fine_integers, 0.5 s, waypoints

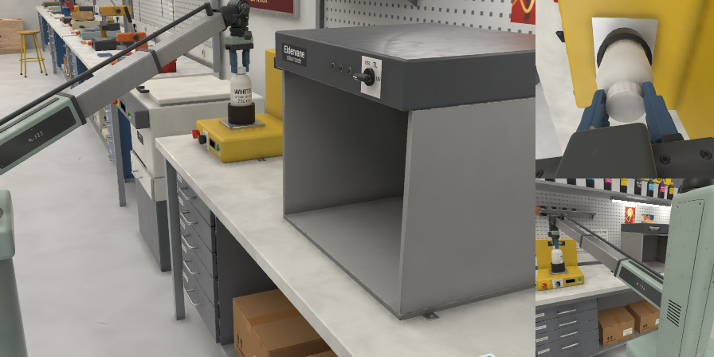R 990 413 303, 0 0 -100, 98 22 0, 41. Camera 219 -1787 662, 35 88 -32, 93 -37 -1
98954,41323,30267,19664,24493,16,4053

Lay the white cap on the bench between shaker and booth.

98722,41106,30082,3060,31298,2,3083
